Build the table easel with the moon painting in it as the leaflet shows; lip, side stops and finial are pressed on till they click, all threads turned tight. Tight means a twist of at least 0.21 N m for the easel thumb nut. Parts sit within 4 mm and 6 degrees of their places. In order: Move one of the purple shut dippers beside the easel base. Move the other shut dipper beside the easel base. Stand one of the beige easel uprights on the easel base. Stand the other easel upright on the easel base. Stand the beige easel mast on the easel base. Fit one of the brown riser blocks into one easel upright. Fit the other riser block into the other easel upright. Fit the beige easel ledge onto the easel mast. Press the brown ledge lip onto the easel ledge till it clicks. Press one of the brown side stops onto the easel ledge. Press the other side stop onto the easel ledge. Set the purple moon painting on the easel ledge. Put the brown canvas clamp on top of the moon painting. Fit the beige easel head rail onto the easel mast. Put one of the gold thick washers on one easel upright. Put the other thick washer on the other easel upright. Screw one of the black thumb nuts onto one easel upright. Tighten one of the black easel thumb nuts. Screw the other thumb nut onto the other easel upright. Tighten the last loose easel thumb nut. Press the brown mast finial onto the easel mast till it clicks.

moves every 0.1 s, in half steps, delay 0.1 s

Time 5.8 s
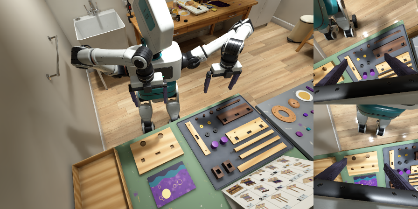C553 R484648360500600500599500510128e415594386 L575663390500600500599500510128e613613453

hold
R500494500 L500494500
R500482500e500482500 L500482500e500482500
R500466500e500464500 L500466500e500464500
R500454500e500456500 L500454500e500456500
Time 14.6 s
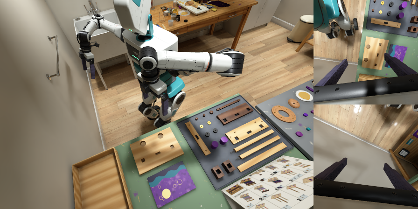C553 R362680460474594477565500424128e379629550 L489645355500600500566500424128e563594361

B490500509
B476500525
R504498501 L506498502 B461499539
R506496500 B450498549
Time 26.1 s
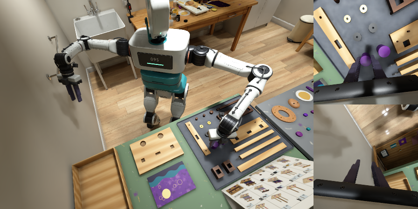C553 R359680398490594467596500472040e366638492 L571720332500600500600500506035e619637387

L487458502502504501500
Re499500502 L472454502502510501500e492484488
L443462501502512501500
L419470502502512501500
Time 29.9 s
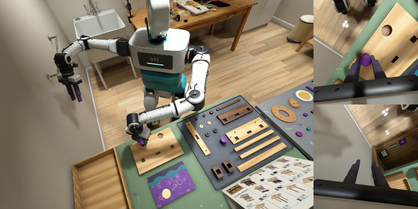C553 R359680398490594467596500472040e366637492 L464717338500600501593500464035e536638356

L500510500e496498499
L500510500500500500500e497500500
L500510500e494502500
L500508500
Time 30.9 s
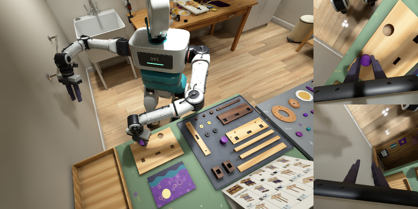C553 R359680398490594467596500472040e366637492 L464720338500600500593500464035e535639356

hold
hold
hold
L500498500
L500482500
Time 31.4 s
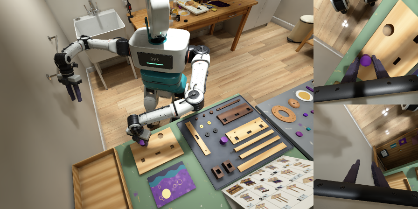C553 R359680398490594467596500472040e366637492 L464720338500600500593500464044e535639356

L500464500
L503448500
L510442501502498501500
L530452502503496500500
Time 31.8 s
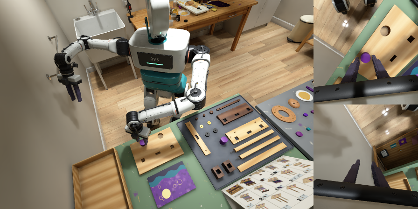C553 R359680398490594467596500472040e366637492 L465710338499600500593501464044e538634355

L556470503503494500500
L587478504503492503500e592480492
L611482503503490503500
L622486502502488501500
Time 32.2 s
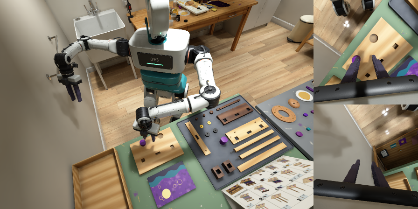C553 R359680398490594467596500472040e366638492 L482704338498600501595502470044e557630353

L626490504500488500500
L626492504500488500500
L626494501501488498500e612496539
L626496501501490498500e608494549
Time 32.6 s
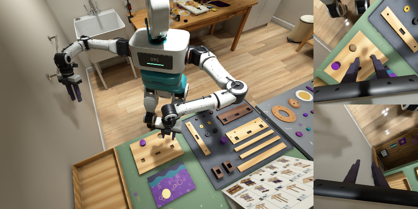C553 R359680398490594467596500472040e366638492 L510702338497600501598503479044e584630359

L628496502501490498500e603498558
L628498502501488498500
L628498502500488500500
L628500502500488500500
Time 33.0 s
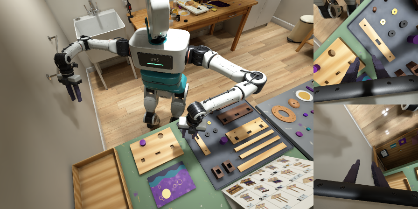C553 R359680398491594467596500472040e366638492 L539701338496600500599504487044e607631374

L626500504501488498500
L625502502500488497500
L625502502500488497500
L621504501500486497500
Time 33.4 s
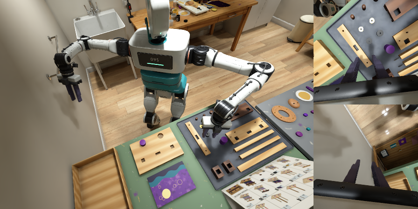C553 R359680398490594467596500472040e366638492 L567701338496600500600504497044e622634392

L609508502501486496500
L582516503501488496500
L553522503500490494500
L526528501
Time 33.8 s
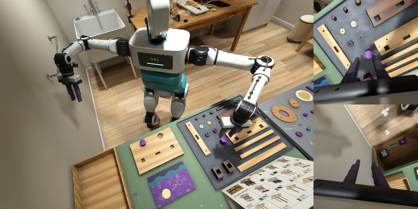C553 R359680398490594467596500472040e366638492 L585705338499600500600501506044e626635402

L506530500
L498520499501500498500
hold
hold
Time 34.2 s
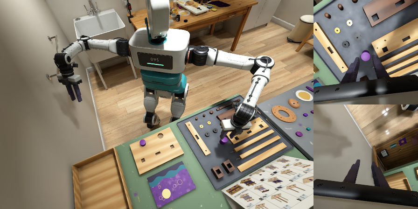C553 R359680398490594467596500472040e366638492 L586709338500600500600500506044e626635401

hold
L500510500
L500524500
L500536500
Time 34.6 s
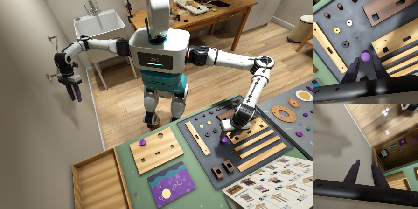C553 R359680398490594467596500472040e366638492 L586711338500600500600500506044e626636401

L500542500
L500534500
L500522500
L500516500
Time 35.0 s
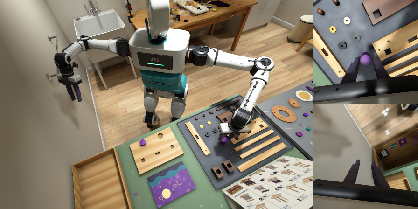C553 R359680398490594467596500472040e366638492 L586719338500600500600500506044e626636400

L500510500
L500504500
hold
hold
L500500500500500500486
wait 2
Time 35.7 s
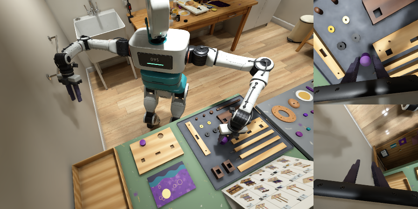C553 R359680398490594467596500472040e366638492 L586720338500600500600500506044e626636400

hold
hold
hold
L500492500500500500494
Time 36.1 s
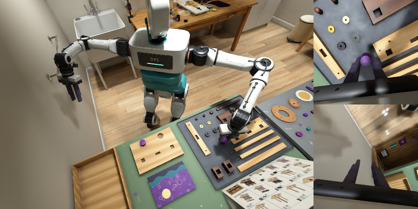C553 R359680398490594467596500472040e366638492 L586720338500600500600500506035e626636400

L500476500
L493462502500504500500
L480454501500508500500
L459456504500512500500
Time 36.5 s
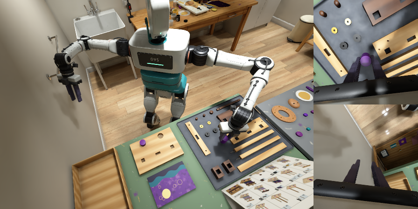C553 R359680398490594467596500472040e366638492 L585714338500600500600500504035e626636401

L431464506502516501500
Re498500499 L410472509503516500500e478488452
L401478510503514500500e467484443
L399484510502514501500e464486440
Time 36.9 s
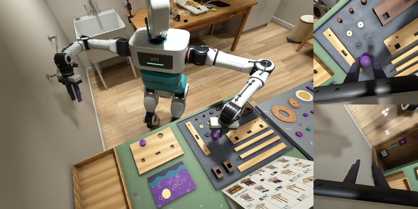C553 R359680398490594467596500472040e366638492 L569706340500600501600500493035e623634394

L397488512502512501500
L396488510499510502500
L395492512499510502500
L396494510502510501500
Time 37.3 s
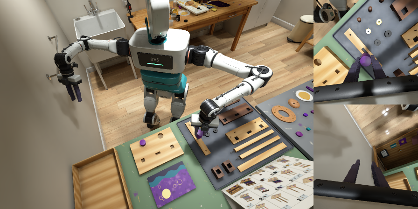C553 R359680398490594467596500472040e366638492 L543703344500600501599500483035e610632377

L396494510502510501500e430486437
L396494510500510503500
L396496510499510502500
L396500510500510500500
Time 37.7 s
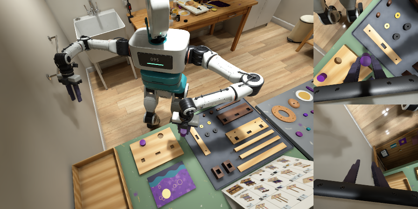C553 R359680398490594467596500472040e366638492 L520702346501600502597500476035e592629363

L394502509500510503500
L400506509500510503500e411498465
L407508510499510502500e417496473
L425516507497510500500e429506481
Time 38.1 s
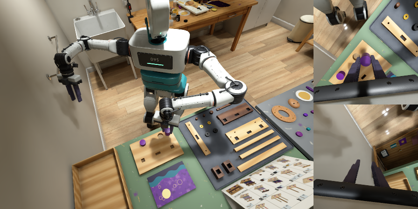C553 R359680398490594467596500472040e366638492 L498704349500600502595500468035e572629355

L452530503497510500500e454514489
L476536500e483516496
L493536499e498518499
L500526500e503512500
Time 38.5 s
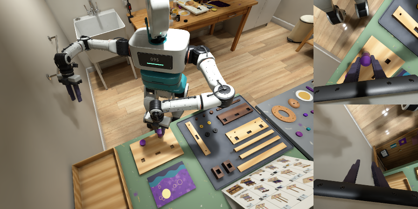C553 R359680398490594467596500472040e366638492 L491711350500600501593500464035e565633354

L501514498
hold
hold
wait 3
L500502503499502502500
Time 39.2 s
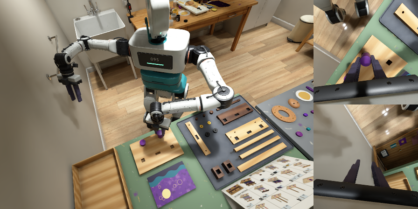C553 R359680398490594467596500472040e366638492 L491713349500600500593500464035e565633354

L502506504
L503510503
L500510500
L500510500
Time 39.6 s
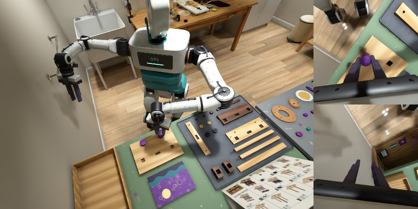C553 R359680398490594467596500472040e366638492 L491714350500600500593500463035e565634354

L500512500
L500512500
L500510500
L500510500
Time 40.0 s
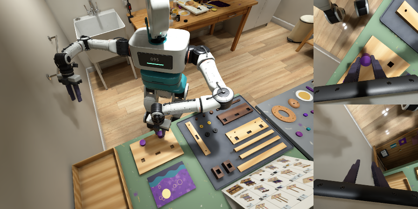C553 R359680398490594467596500472040e366638492 L491717350500600500593500463035e565636354

L500512500
L500512500
L500510500
L500510500
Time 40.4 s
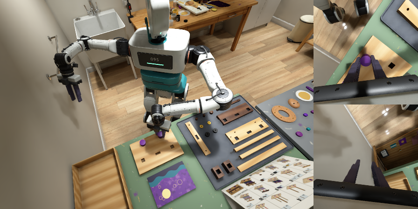C553 R359680398490594467596500472040e366638492 L491719350500600500593500463035e565637354

hold
hold
L500502500500500500510
L500502500500500500509
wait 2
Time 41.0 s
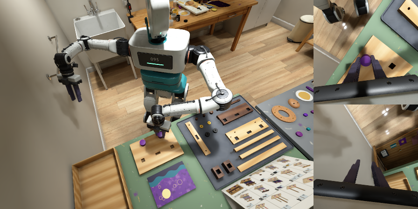C553 R359680398490594467596500472040e366638492 L491720350500600500593500463040e565637354

L500498500
L500484500
L500468500
L503452500
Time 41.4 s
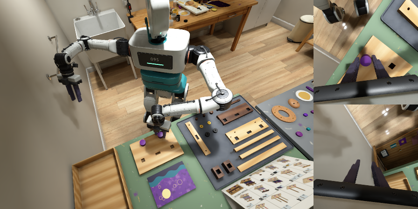C553 R359680398490594467596500472040e366638492 L491718350500600500593500463044e565636354

L507442498501502498484
L524452500504504495500e513470503
L547470498506508490500
L579480494508512488500
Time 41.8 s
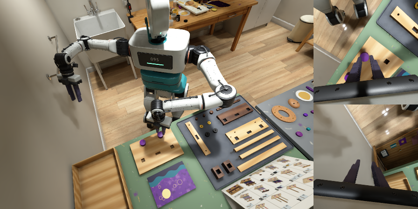C553 R359680398490594467596500472040e366638492 L495707350502600501592498461028e569630355

L603484494509512489500
L617488493511512491500
L622492494511514491500e582494534
L623494495511516491500e579490540
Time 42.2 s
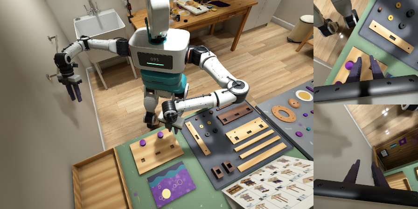C553 R359680398490594467596500472040e366638492 L518704348510599508588495452028e587629360

L624494494509514489500
L624496494509514489500
L624498494511514491500
L623498495511514491500
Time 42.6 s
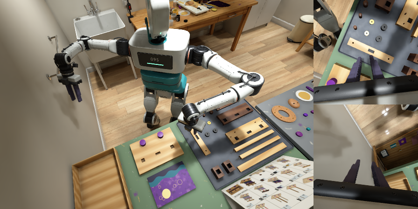C553 R359680398490594467596500472040e366638492 L546703346518597513581493442028e603630371

L622498494509516489500
L623500492508516491500
L624500494509516492500e542500549
L624502494511516491500
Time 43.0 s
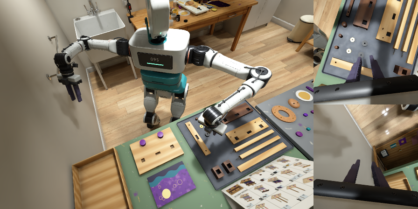C553 R359680398490594467596500472040e366638492 L573703344525595518573493432028e615631382

L623502492509516489500
L623502492509518489500
L623504492511518491500
L626506492512518489500
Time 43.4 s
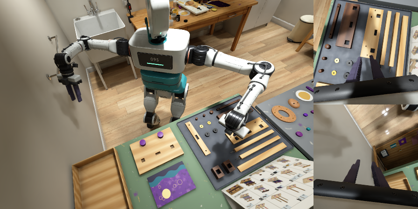C553 R359680398490594467596500472040e366638492 L601703342534592521564495423028e621633391

L624508491510520488500
L616510492510524488500
L603514494512524486500
L575520493510522488500
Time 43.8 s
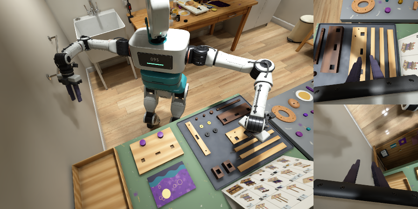C553 R359680398490594467596500472040e366638492 L627705341544587524551498414028e623635395

L545528494509520489500
L521532494507514492500
L505532497
L500520497
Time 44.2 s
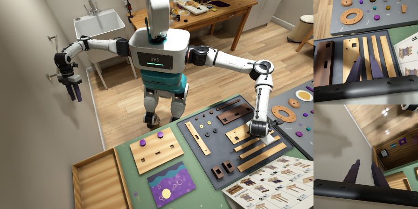C553 R359680398490594467596500472040e366638492 L636711340552582524540501408028e622636393

L498506499
hold
hold
L500510500
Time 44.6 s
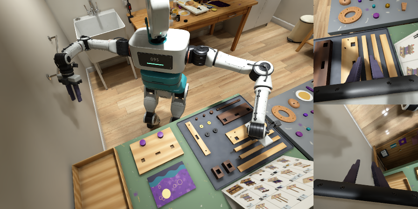C553 R359680398490594467596500472040e366638492 L636713340552582523540501408028e622636393

L501522498498500499500
L501536498e496500489
L498542499e493500486
L498534499e494502489
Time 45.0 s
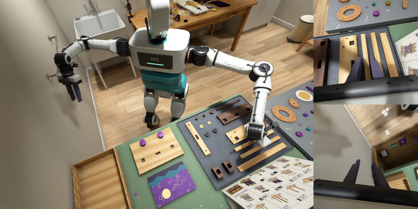C553 R359680398490594467596500472040e366638492 L636719340553582523540500408028e621636391

L498524499
L500516500
L500510500
hold
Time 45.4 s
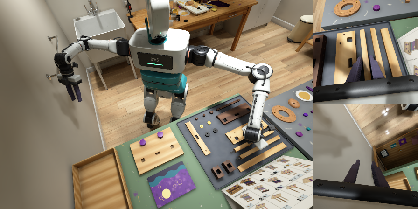C553 R359680398490594467596500472040e366638492 L636724339553582523540500408028e620637389

hold
hold
L500500500499500502483
hold
hold
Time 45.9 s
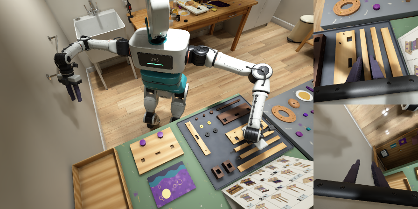C553 R359680398490594467596500472040e366638492 L636724340552582522540500408028e620637390

hold
hold
hold
L500492500
L500476500
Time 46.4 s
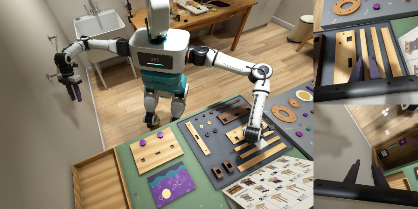C553 R359680398490594467596500472040e366638492 L636724340552582522540500408019e620637390

L494458498
L484444497499502504500
L463440494497502513500
L434446491494502522500
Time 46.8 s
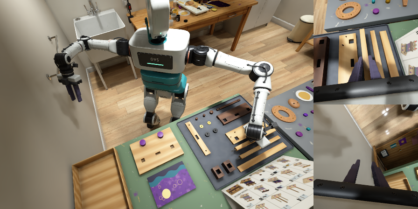C553 R359680398490594467596500472040e366638492 L633714339550584521539500408019e623635394

L411452487493504526500
L401460486492502525500
L397466485492500525500
L395468484491500526500
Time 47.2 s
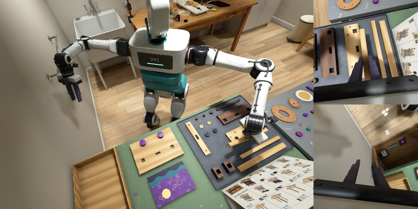C553 R359680398490594467596500472040e366638492 L614704337534593515537501407019e622634394

L395470484491500526500
L394474485491500526500e492486491
L392474484489500525500
L392474484489498525500
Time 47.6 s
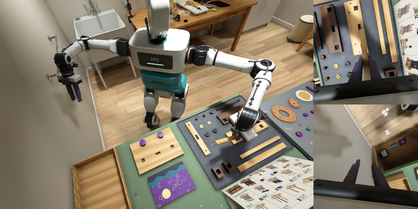C553 R359680398490594467596500472040e366638492 L590698333515599508537502407019e621631391

L392476484489498525500
L394476482489500525500
L394476482489500525500
L392478484489500525500
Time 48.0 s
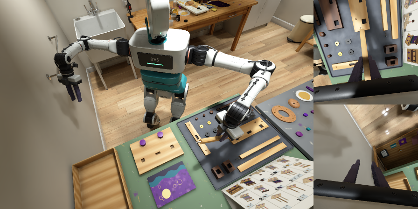C553 R359680398490594467596500472040e366638492 L566692330497600500537501407019e617630386

L392478484488500526500e486488483
L391478482488500526500
L392478481489498525500
L392480484489498525500
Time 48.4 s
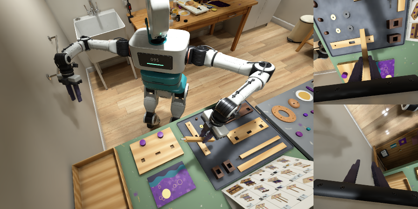C553 R359680398490594467596500472040e366638492 L545688327480598492537500407019e614628382

L392480484488500526500
L392480481488500526500
L392482481489500525500e472498471
L392482481486498525500e470498471
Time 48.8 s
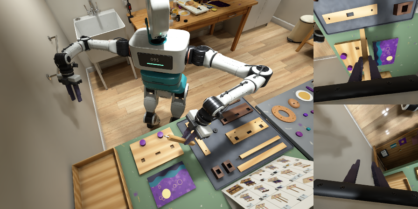C553 R359680398490594467596500472040e366638492 L517683324460590484538500407019e607628374

L394484479486498525500e465498470
L392486478488500526500
L392486478488500526500
L393490477486498528500
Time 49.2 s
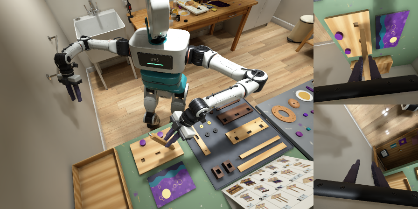C553 R359680398490594467596500472040e366638492 L493680320444579476539500408019e598629367

L397496475486498528500
L403504474488498526500e455520472
L422514475489498522500
L447530478491500519500
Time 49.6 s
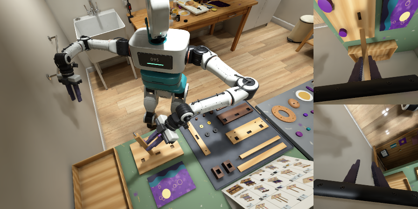C553 R359680398490594467596500472040e366638492 L470679315430564469540500408019e588633361

L473538485494500513500
L492540491
L500528497
L503514500
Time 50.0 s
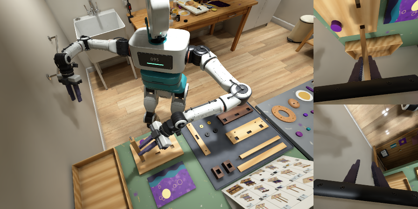C553 R359680398490594467596500472040e366638492 L465687313425557467540500408019e586639360

hold
L501500498
hold
L500500500
L501502498
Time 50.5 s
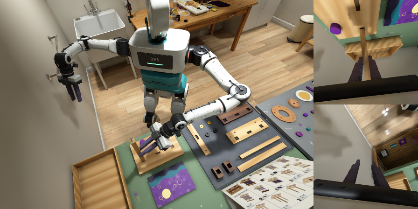C553 R359680398490594467596500472040e366638492 L465688312425558467540500408019e586639360

L501506498
L500510500
L500512500
L500512500500498500500
